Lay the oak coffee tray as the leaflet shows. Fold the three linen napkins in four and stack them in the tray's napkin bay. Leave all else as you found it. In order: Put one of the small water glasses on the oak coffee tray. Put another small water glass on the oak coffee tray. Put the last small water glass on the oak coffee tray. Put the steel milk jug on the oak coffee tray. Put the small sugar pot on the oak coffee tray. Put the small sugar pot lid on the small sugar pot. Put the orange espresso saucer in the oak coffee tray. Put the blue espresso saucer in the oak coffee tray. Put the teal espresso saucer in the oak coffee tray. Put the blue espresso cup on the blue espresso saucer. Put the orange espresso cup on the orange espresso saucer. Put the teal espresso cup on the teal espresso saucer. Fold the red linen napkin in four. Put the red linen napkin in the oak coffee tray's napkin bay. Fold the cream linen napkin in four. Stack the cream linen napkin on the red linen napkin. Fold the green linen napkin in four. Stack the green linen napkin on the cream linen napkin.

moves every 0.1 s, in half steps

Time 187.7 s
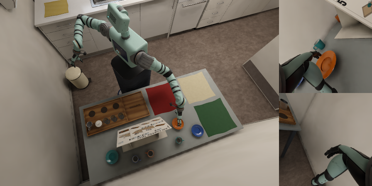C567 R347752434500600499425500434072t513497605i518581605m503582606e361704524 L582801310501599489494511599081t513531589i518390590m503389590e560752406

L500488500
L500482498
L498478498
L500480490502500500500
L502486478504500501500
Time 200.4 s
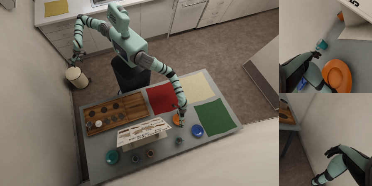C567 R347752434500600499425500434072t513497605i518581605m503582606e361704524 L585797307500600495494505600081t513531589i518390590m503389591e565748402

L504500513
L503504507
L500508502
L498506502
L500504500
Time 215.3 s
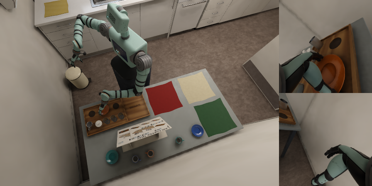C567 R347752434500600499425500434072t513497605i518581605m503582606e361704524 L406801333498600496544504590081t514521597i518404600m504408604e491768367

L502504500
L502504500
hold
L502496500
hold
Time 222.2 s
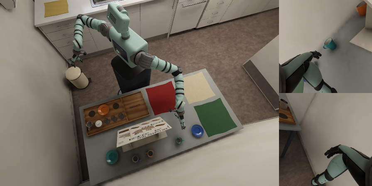C567 R347752434500600499425500434072t513497605i518581605m503582606e361704524 L583791301500600496463503593081t513530589i518391590m503390591e575733397

hold
L498498500498500498500
hold
hold
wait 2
L498498502
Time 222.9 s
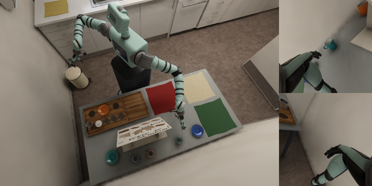C567 R347752434500600499425500434072t513497605i518581605m503582606e361704524 L583791300501600496463504593081t513530589i518391590m503390591e575734396

L496498501
hold
hold
hold
B496502500
B486506500
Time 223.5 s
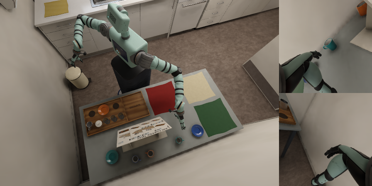C567 R347752434500600499425500434072t513497605i518581605m503582606e362704524 L583791300502600496463505593081t513530589i518391590m503390591e575734397

B473512500
B461518500
B454521500
B452522500
B456520500
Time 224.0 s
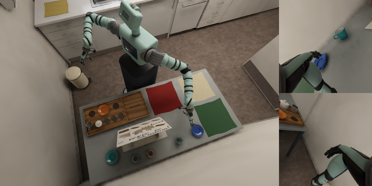C567 R371751441500600499425499434072t513497605i518581605m503582606e384704531 L606791308501600496463505593081t513530589i518391590m503390591e597734404

B465516500
B478510500
hold
L486492497
hold
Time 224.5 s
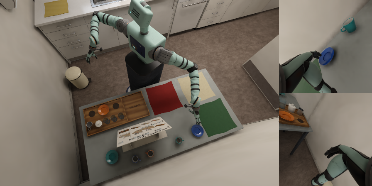C567 R381752444500600499425500434072t513497605i518581605m503582606e395704534 L616791310501600496463504593081t513530589i518391590m503390591e608734406

hold
hold
hold
hold
hold
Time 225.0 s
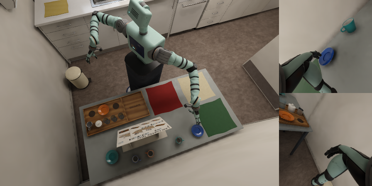C567 R381752444500600499425499434072t513497605i518581605m503582606e395704534 L616791311501600496463504593081t513530589i518391590m503390591e608734407

hold
hold
L502498488
L510500478
L515502464
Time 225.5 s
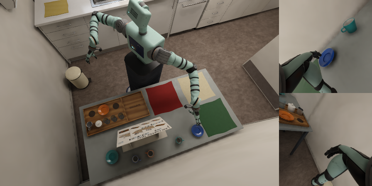C567 R380752444500600499425500434072t513497605i518581605m503582606e395704534 L617791308501600496463504593081t513530589i518391590m503390591e608734404

L518504450
L519502443
L520502439
L520504437
L520506439500500498500
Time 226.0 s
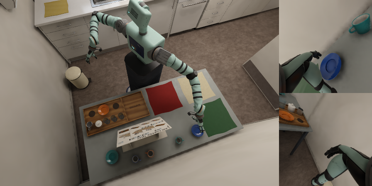C567 R381752444500600499425500434072t513497605i518581605m503582606e395704534 L622793292501600496463504593081t513530589i518391590m503390591e605733387

L518512450
L513516466
L506518479
L504516489
hold
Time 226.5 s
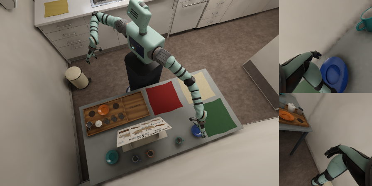C567 R381752444500600499425500434072t513497605i518581605m503582606e395704534 L626798283501600497464504593081t513530589i518391590m503390591e599735374

L500500500
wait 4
L500496502
hold
hold
L500500502
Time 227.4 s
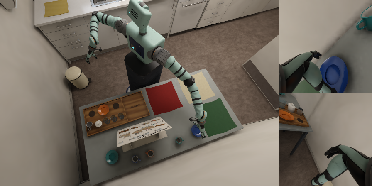C567 R381752444500600499425500434072t513497605i518581605m503582606e395704534 L626799283502600496463504593081t513530589i518391590m503390591e598735374

L500506502
L500510502
L500514502
L500516500
L502514500
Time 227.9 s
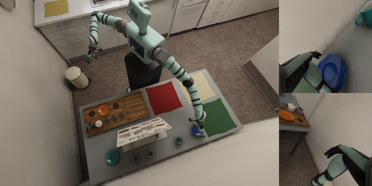C567 R381752444500600499425500434072t513497605i518581605m503582606e395704534 L626803283502600496463504593081t513530589i518391590m503390591e597737373

L500508502
L500504502
hold
L500498500
hold
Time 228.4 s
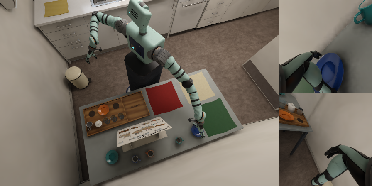C567 R381752444500600499425500434072t513497605i518581605m503582606e395704534 L626805283502600496463504593081t513530589i518391590m503390591e595738372

hold
Lt500501500i500502502m500502502
Li500504504m500505504
Li500505504
Li500506504m500505504
Li500506504m500505504
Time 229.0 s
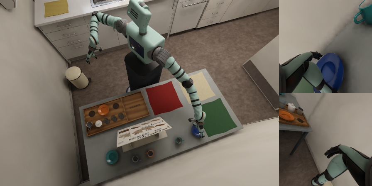C567 R381752444500600499425500434072t513497605i518581605m503582606e395704534 L626805283502600496463504593081t512531589i518397595m503395596e595738372

hold
Li500504503m500505504
Li500504503m500505503
Li500499500m500505504
Li500499499m500505503
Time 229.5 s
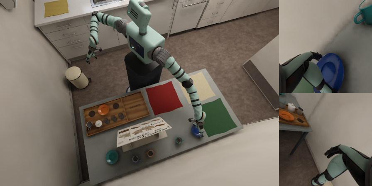C567 R381752444500600499425500434072t513497605i518581605m503582606e395704534 L626805283502600496463504593081t512531589i518399598m503402601e595737372

Lm500505503
Lt500497502i500505503m500501500
Lt500492506i500510505m500503500
Lt500487508i500513506m500505500
Lt500488508i500513505m500506501
Lt500488507i499513505m500507502
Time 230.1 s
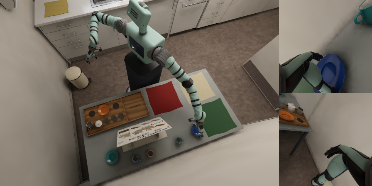C567 R381752444500600499425500434072t513497605i518581605m503582606e395704534 L626804283502600496463504593081t513526593i518404600m503406602e595737372

hold
Li499513504
hold
Li500513504
L500500502t498495502i500515505m500507501
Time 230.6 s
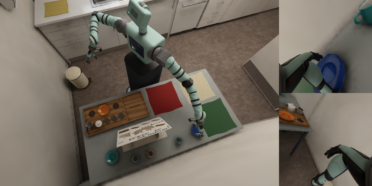C567 R381752444500600499425500434072t513497605i518581605m503582606e395704534 L626804283502600496463504593081t514520598i518403600m503406603e595737372

hold
hold
Lt498498500i500517505
hold
hold
L500498500498500500500t497499500i500515505m501508502
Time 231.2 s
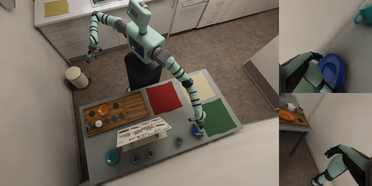C567 R381752444500600499425500434072t513497605i518581605m503582606e395704534 L626805283502600496463504593081t514520598i518403600m503406602e596737372

hold
L500496502i500517505
L500494502
L500492500
L500490500
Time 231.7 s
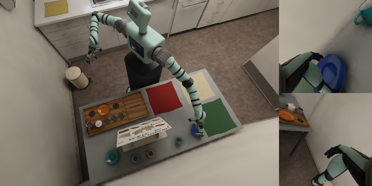C567 R381752444500600499425500434072t513497605i518581605m503582606e395704534 L626804283502600496463505593081t513521597i519404600m504407603e596737373

L500488502
L500486502
L500484502
L497480507
L491476515
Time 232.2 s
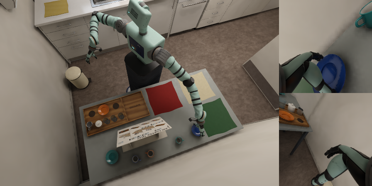C567 R381752444500600499425500434072t513497605i518581605m503582606e395704534 L626801283502600496463505593081t513521597i519405600m504407603e598736375

L483474525
L475476536500504502500t499499500i499517505m500508502
L467482547500508502500
L459490553500508500500
L457494557500510500500t499496502i499517505m499508502
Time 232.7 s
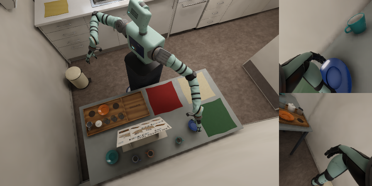C567 R381752444500600499424500434072t513497605i518581605m503582606e395704534 L618796294502600495467505594081t512521597i518418604m504413605e604735389

L455496557502510502500t501481507i499510503m499510501
L455496555502510502500t501500501i500498501m500502501
L471496535t501499501i500501499m500505500
Lt500503500i500498499m500504500
L498500502i500500499m500504500
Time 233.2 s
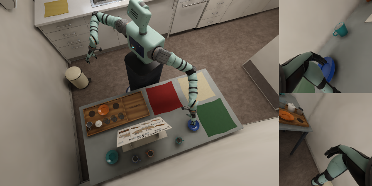C567 R381752444500600499425500434072t513497605i518581605m503582606e395704534 L610796304501600495473505596081t513515601i518423606m503421606e607736400

L500500500500502500500t500497502i500503500m500505500
Lt500494503i500503500m500505500
hold
Lt500494502i500503500m500505500
Lt500495501m500505499
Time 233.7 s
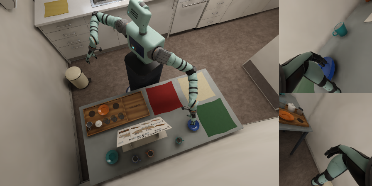C567 R381752444500600499425500434072t513497605i518581605m503582606e395704534 L610796304501600495474505596070t513509604i518426606m503428606e607736401

Lt500497501i500503500m500505500
Lt500494501i500503500m500505500
Lt500494500m500505500
Lt500495500i500503500m500505500
Li500503500m500505500
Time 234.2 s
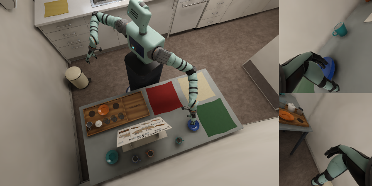C567 R381752444500600499425500434072t513497605i518581605m503582606e395704534 L610796304501600495474505596056t513501605i517430606m504435605e607736401

Lt500497500i500504500m500505500
Lt500496500i500504500m500505500
Li500505500m500505500
Lt500496500i500506500m500505500
Lt500496500i500506500m500505500
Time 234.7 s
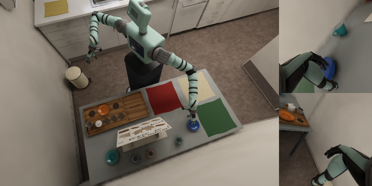C567 R381752444500600499425500434072t513497605i518581605m503582606e395704534 L610796304501600495474505596045t513497605i517436606m504443605e607736401

Lt500496500i500507500m500505500
Lt500496500i500507500m500505500
Lt500495500i500507500m500505500
Lt500495500i500507500m500505500
Lt500495500i500507500m500505500
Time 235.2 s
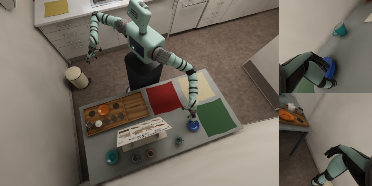C567 R381752444500600499425500434072t513497605i518581605m503582606e395704534 L610796304501600495474505596030t513491605i517446606m504450605e607736401

Lt500494500i500507500m500505500
Lt500493500i500507500m500505500
Lt500493500i500508500m500506500
Lt500493500
Lt500493500
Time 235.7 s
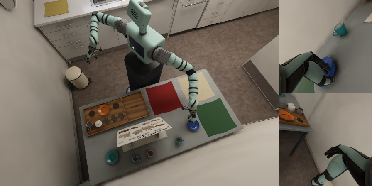C567 R381752444500600499425500434072t513497605i518581605m503582606e395704534 L610796304501600495474505596012t513482605i518456606m504458606e607736401

Lt500493500
Lt500493500i500494501m500490500
L500496500t499500500i500485501m500486500
L502496498t499508499i500480501m500482500
L505498497t500515500i500477500m500484500
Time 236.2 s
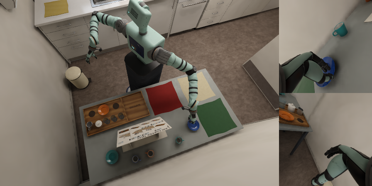C567 R381752444500600499425500434072t513497605i518581605m503582606e395704534 L610796304501600495474505596017t513477605i517449606m504446605e607736400

L505498495500498500500t500518500i500480499m500483500
L505498495t500519500i500479499m500480500
L505498493500498500500t500519500i500480499m500479500
L505496493t500518498i500484499m500479499
L507496495t501516496i500482495m500480496
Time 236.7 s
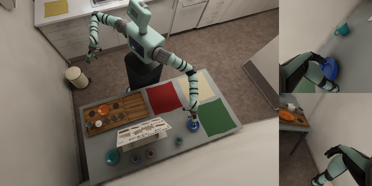C567 R381752444500600499425500434072t513497605i518581605m503582606e395704534 L612796302501600495473505596075t513504605i517417606m503417606e607735398

L507498495500498500500t500517492i500482491m500482493
L507498493t501519489i500480488m500481489
L507496493t497517488i500483488m500483488
L507496493500498500500t500511491m500489491
L507498495
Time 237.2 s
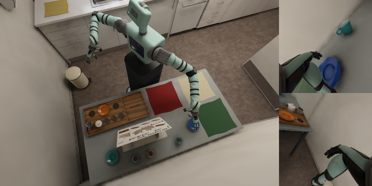C567 R381752444500600499425500434072t513497605i518581605m503582606e395704534 L614796300501600495471505596081t512529592i517392592m503391592e606735396

L505498495t501503497
L505498493500498500500
L507496493t500501499
L507496493
L507498495500498498500
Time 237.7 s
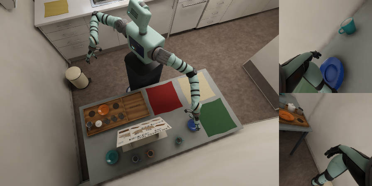C567 R381752444500600499425500434072t513497605i518581605m503582606e395704534 L616796299501600495470505595081t513531589i517390590m503390591e606735394

L505498495
L507496495500498500500
L507498495
L505498495
L505498495
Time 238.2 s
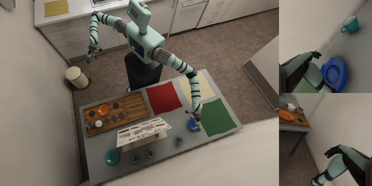C567 R381752444500600499425500434072t513497605i518581605m503582606e395704534 L618796297501600496469504595081t513531589i517390590m503390591e606735392

L505500495500498500500
L503502496
L500504500
L500504500
L500502500
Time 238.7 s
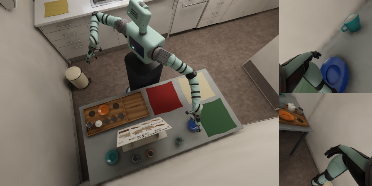C567 R381752444500600499425500434072t513497605i518581605m503582606e395704534 L619798296501600496468504595081t513531589i517390590m503390591e605735391

L500502502
hold
hold
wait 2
L500500500
L500504500
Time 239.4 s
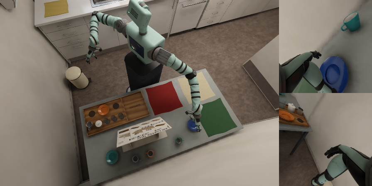C567 R381752444500600499425500434072t513497605i518581605m503582606e395704534 L619799296501600496468504595081t513531589i517390590m503390591e605736391

L498510500
L498512500
L500514500
L500516500
L500514500
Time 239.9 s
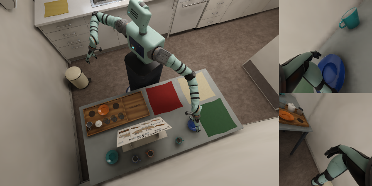C567 R381752444500600499425500434072t513497605i518581605m503582606e395704534 L619803296501600496468504595081t513531589i517390590m503390591e603738389

L498510500
L500508500
L500504500
hold
L500500500
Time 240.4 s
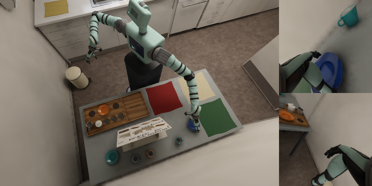C567 R381752444500600499425500434072t513497605i518581605m503582606e395704534 L619805296501600496468504595081t513531589i517390590m503390591e602739388

hold
hold
hold
Li500503502m500502502
Li500505504m500505504
hold
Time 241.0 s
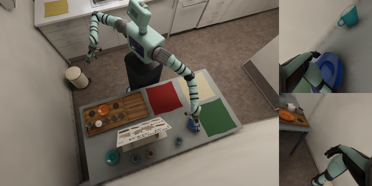C567 R381752444500600499425500434072t513497605i518581605m503582606e395704534 L619806296501600496468504595081t513531589i517394592m503393593e602739388

Li500504504m500504504
Li500504504m500504504
Li500505504m500504504
Li500501500m500505504
Lm500506504
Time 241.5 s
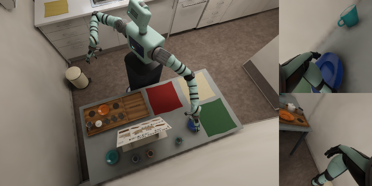C567 R381752444500600499425500434072t513497605i518581605m503582606e395704534 L619805296501600496468504595081t513531589i518396595m503399599e602739388

Lm500506504
Lm500506503
Lm500506503
Lt500498502i500501501m500502500
Lt500495504i500503502m500502500
hold
Li500504502m500503501
hold
Lt499497502
Lt500496503i500504502m500503501
Lt500495504
Lt500494504i500505502m500504501
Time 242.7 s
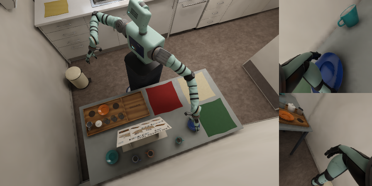C567 R381752444500600499425500434072t513497605i518581605m503582606e395704534 L619805296501600496468504595081t513527593i518400596m503406602e602739388

Lt500493504i500505503m500505502
Lt500493504i500506503m500505502
Lt500492505m500505502
Li499506503
Lt499493503i499508504m500507502
hold
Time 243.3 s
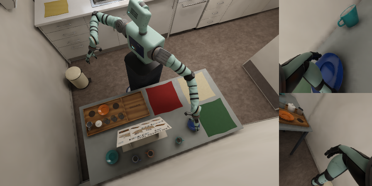C567 R380752444500600499425500434072t513497605i518581605m503582606e395704534 L619805296501600496468504595081t515521597i518401598m503407603e602739388

Lt497496501i500509504m501509502
hold
Lt496497501i500511504m501510502
Lt496497502i499512505
hold
Lt497495502i499512505m501511502
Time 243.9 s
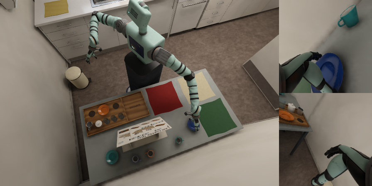C567 R380752444500600499425500434072t513497605i518581605m503582606e395704534 L619805296501600496468504595081t514520598i519402598m503407603e602739388

hold
hold
L500502500500500498500
L500500502
L500498502t497495502i499513505m501511503
L500496502500500500500
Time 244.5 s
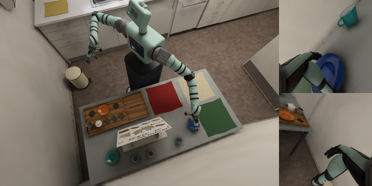C567 R381752444500600499425500434072t513497605i518581605m503582606e395704534 L618805296502600496468504595081t514519598i519402598m503408603e602739389

L499494504502500500500
L499492504
L499490504t497495501i498512504
L499488504
L500486502502500500500
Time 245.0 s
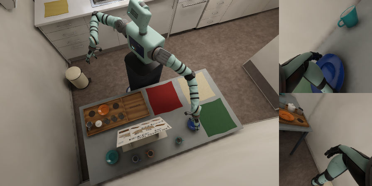C567 R381752444500600499425500434072t513497605i518581605m503582606e395704534 L618804297502600497468503595081t514520598i518403599m503408604e603738389

L500486502
L498488502
hold
hold
L497492507500502500500
